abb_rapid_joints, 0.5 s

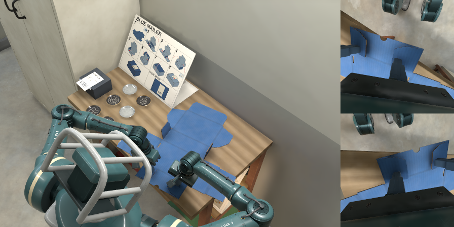R joints 79 39 -92 114 82 -72 76, 392 -69 24, 1 25 -97, 1 97 25, 0. L joints 80 36 -92 113 83 -72 77, 392 59 25, 0 -24 -97, 0 97 -24, 0. Torso joints 302. Base. Camera -268 -408 1340, 56 32 -76, 49 -87 0
T_ROB_R: MoveAbsJ [79.4,38.6,-91.6,114.4,82.1,-71.8,76.3], vmax, fine, tool0;
T_ROB_R: g_MoveTo 0.0;
T_ROB_L: MoveAbsJ [80.4,36.3,-92.4,113.2,82.8,-72.0,76.8], vmax, fine, tool0;
T_ROB_L: g_MoveTo 0.0;
Set_torso [302.2];
Set_base [0.0,0.0,0.0];

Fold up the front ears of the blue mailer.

T_ROB_R: MoveAbsJ [86.1,46.9,-88.7,117.5,90.6,-78.2,70.7], vmax, fine, tool0;
T_ROB_L: MoveAbsJ [86.0,44.8,-88.2,116.8,90.5,-79.0,71.6], vmax, fine, tool0;
T_ROB_L: g_MoveTo 0.3;
